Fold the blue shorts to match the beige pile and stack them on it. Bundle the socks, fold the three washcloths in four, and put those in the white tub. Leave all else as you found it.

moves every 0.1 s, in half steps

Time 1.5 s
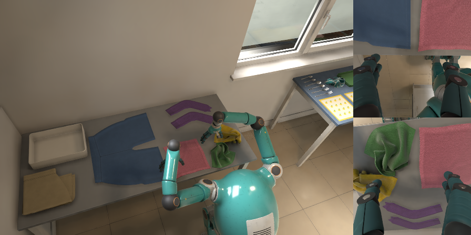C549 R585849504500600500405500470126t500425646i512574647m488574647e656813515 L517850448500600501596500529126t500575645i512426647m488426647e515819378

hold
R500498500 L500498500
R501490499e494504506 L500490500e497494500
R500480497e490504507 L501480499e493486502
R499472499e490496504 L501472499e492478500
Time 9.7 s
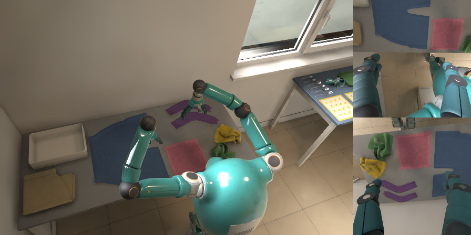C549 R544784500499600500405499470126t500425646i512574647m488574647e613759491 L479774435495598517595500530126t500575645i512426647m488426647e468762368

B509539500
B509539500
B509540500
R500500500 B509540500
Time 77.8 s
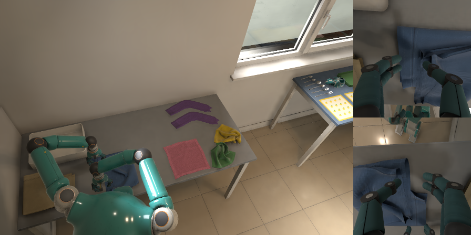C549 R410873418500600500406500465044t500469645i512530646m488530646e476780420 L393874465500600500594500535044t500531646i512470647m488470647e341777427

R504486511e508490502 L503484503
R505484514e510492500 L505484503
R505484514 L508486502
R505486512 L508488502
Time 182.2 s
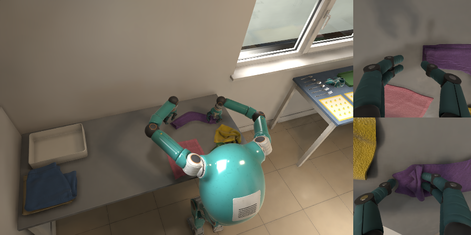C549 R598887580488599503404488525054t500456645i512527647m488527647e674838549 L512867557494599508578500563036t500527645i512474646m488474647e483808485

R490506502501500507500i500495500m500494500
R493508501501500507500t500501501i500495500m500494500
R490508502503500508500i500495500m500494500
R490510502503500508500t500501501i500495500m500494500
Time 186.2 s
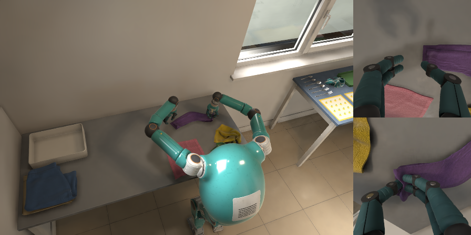C549 R591878582492600502403492523000t500473643i512489641m488490641e664833552 L511867557493599508578500563036t500527645i512474646m488474647e483808485

R490484502497498488500
R493488501500498491500
R494490499499498493500t500521492
hold
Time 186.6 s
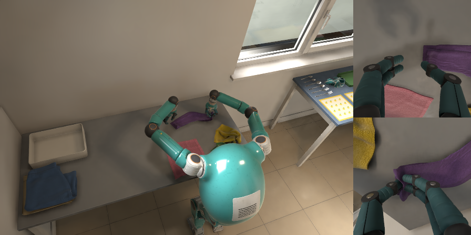C549 R590875582500600500402500522000t500473643i512489641m488490641e658830553 L511867557494599508578500563036t500527645i512474646m488474647e483808485

hold
hold
hold
R495494502 L492496494498500499500
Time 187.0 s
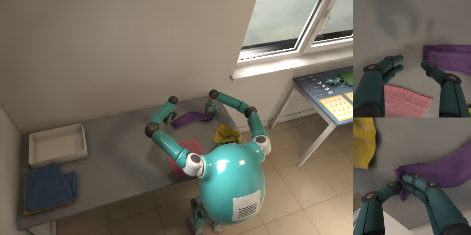C549 R590874582500600500402500522000t500473643i512489641m488490641e657830553 L511867557494599508578500563036t500527645i512474646m488474647e483808485

R488486506501496498500 L484492488497502496500
R482478505504492497500 L475488484497504496500
R476476504504490495500 L468488478496506498500
R471474506504490495500 L464484474495508497500
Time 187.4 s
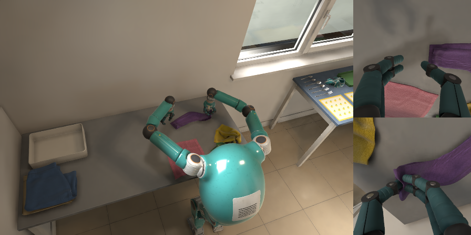C549 R586870583502600502401502517000t500473643i512489641m488490641e653827553 L506865554495600506579500561036t500527645i512474646m488474647e481807481

R466472506504490495500 L461482470494508495500
R465474503505488494500 L459482469494508495500
R462476502505488494500 L460484468494508495500
R460480501504486495500 L460484468495508497500
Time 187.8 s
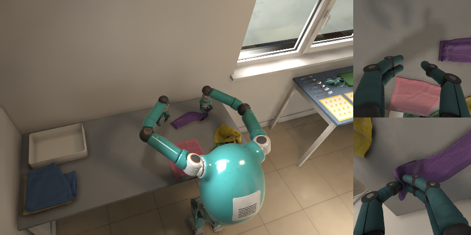C549 R577864584506600506400506508000t500474643i512489641m488490641e643822553 L497860546500600502583499555036t500527645i512474646m488474647e477805474

R460484501505484494500 L461484466495508497500
R459488498507482494500 L464486465496508498500
R457488497507478494500 L464486463498506499500
R455490496508476493500 L465486461500506500500
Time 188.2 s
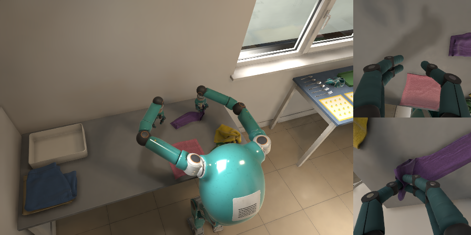C549 R568862584510599512401510493000t500474643i512489641m488489641e633819550 L489857538501600500586500551036t500527645i512474646m488474647e473804467

R452490495510476494500 L465486461500506500500
R451492492510476494500 L467488462500506500500
R449494491510476494500 L469490463500506500500
R449500487509478495500 L469494468500506500500
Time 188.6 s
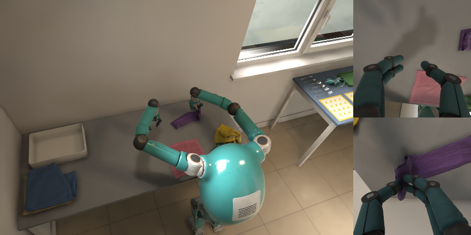C549 R559860582511597519404516478000t500474643i512489641m488489641e622816547 L483855531500600500588500547036t500527645i512474646m488474647e469802457

R450506483509480495500 L472498471498506499500
R452512479508480497500e464494483 L474500476498506499500
R455518479508482497500 L476500480500506500500
R458524476508486497500 L480500482500506500500
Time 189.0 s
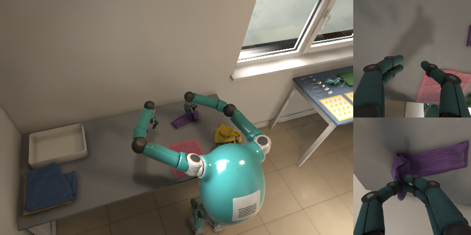C549 R548863578511595528409521465000t500474643i512489641m488490641e614815542 L476855525501600500591499542036t500527645i512474646m488474647e468801452

R461528475507486499500 L484498483500506500500
R463530476507486499500 L485500484500506500500
R463532476508486497500 L486500487500506500500
R463532476508486497500 L488500488
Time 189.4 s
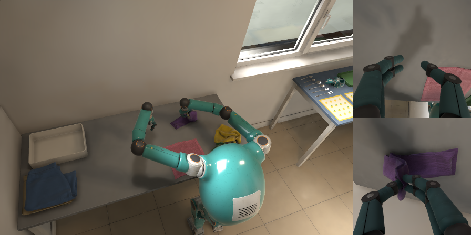C549 R539870572509593534413525457000t500474643i512489641m488490641e608818538 L473854522501600500592499538036t500527645i512474646m488474647e467801448

R465534477505488498500 L491500487500504500500
R466534477507490499500 L493500488500504500500
R468536478507492499500 L494500490500504500500
R472536480506492501500 L495500491
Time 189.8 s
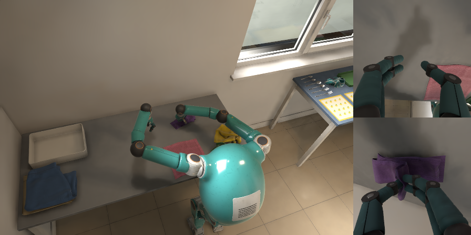C549 R533876568508592539416527453000t500474643i512489641m488490641e602822533 L472854520501600500593499536036t500527645i512474646m488474647e467801445

R475532482504492500500 L497500492500502500500
R480524486504494500500 L498500495
R485520489503496499500
L499502497
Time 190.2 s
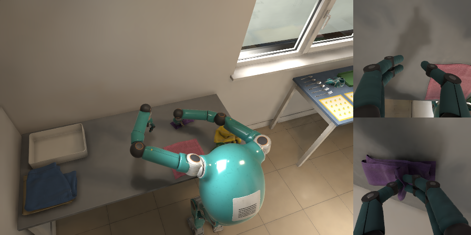C549 R529882565507591542418529450000t500474643i512489641m488490641e599825530 L471854519501600500594499535036t500527645i512474646m488474647e467800444

hold
L500500500
R500500500
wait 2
Rt500520493
R502500501496498503500t500514496i500502500m500502500
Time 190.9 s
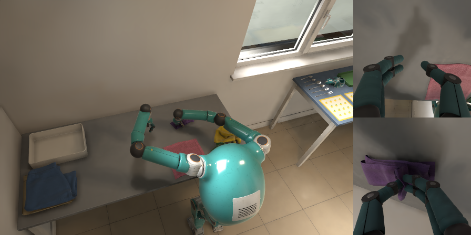C549 R528883565507591542419529450000t500474643i512489641m488490641e599825529 L471854518501600500594499535036t500527645i512474646m488474647e467800444

R502500501494498504500t500501500i500526505m500526505
R504498502493498506500t500491502i500539506m500539506
R502498501490496506500t500487503i500535504m500535504
R503498504490496506500t500490502i500525501m500525501
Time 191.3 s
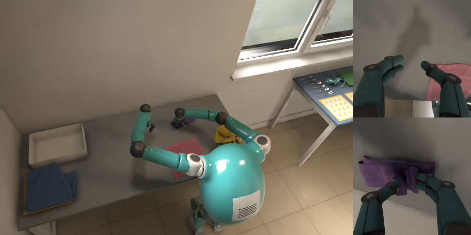C549 R529882565502593537419523447036t500469645i512522647m488522647e602826532 L471854518501600500594499535036t500527645i512474646m488474647e467800444

R500494500490498506500m500512500
R500492500490498506500t500499500i500506500
R498490499490496506500
R498488499490496506500
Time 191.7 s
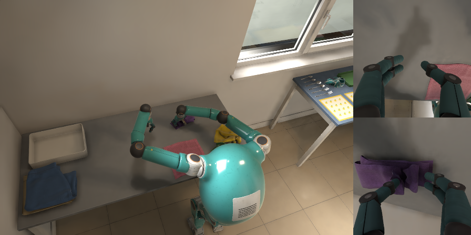C549 R529881565497595530419515443052t500465646i512534647m488534647e604825535 L471854518501600500594499535036t500527645i512474646m488474647e467800444

R500486500490498506500
R502486501491500505500
R502486501492500503500
R503484504493500501500
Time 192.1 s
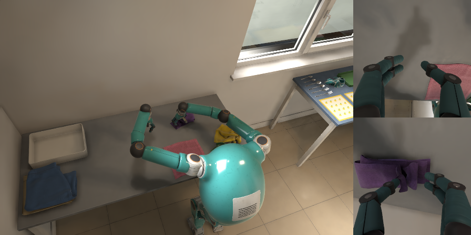C549 R529878565493597524419509442052t500465646i512534647m488534647e606824536 L471854518501600500594499535036t500527645i512474646m488474647e467800444

R505486504495500502500
R505486504496500503500
R506486505495500502500
R506486505495502502500
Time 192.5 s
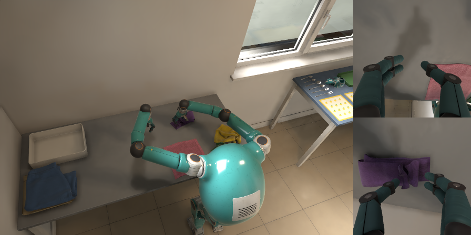C549 R529875566492598521419505442052t500465646i512534647m488534647e607823537 L471854518501600500594499535036t500527645i512474646m488474647e467800444

R506488505496502500500
R506488505496500500500
R508488506496500503500
R508488506496500503500
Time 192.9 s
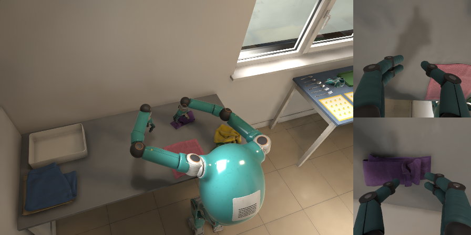C549 R531872567491598517419502442052t500465646i512534647m488534647e609822539 L471855518501600500594499535036t500527645i512474646m488474647e467800444

R508490506
R506492505497500501500
R506494505
R505494504498500499500
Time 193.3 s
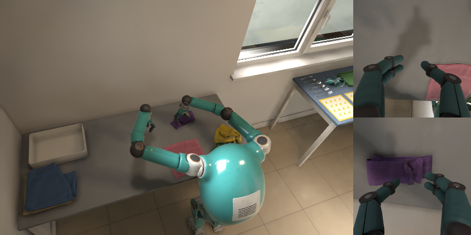C549 R533870568490598515419500442052t500465646i512534647m488534647e611821540 L471855518501600500594499535036t500527645i512474646m488474647e467800444

hold
hold
hold
hold
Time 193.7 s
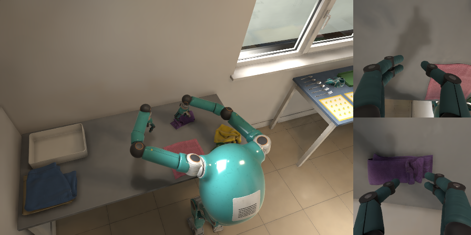C549 R533869568490598514419500442052t500465646i512534647m488534647e610821540 L471854518501600500594499535036t500527645i512474646m488474647e467800444

R510502507497502501500t500494500i500506500m500506500e514496507
R522502515496504503500
R532502522496504505500
R538502527494506504500
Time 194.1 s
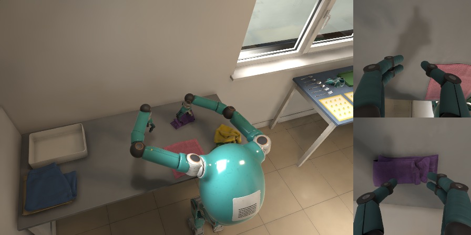C549 R538870572488599512417497444063t500459646i512539647m488539647e615821543 L471855518501600500594499535036t500527645i512474646m488474647e467800444

R544502532492506503500
R550502535491506505500
R552504536493508506500
R552504536493508506500
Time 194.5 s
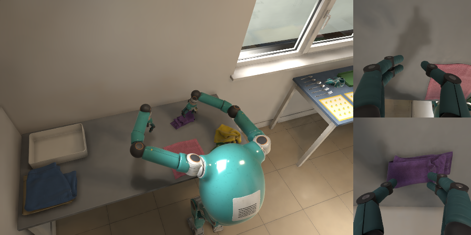C549 R547870578486599508415492448063t500459646i512540647m488540647e625823547 L471855518501600500594499535036t500527645i512474646m488474647e467800444

R547502531492506503500
R542502529494506504500
R534502523495504502500
R525504517496504503500
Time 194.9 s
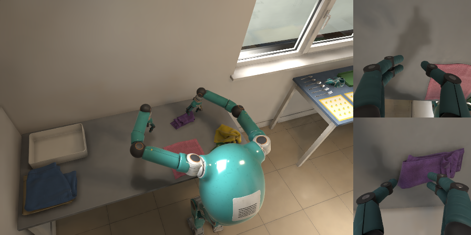C549 R557871585483599503413487453063t500459646i512540647m488540647e632825550 L471854518501600500594499535036t500527645i512474646m488474647e467800444

R513500510497502501500
R505500504
hold
hold
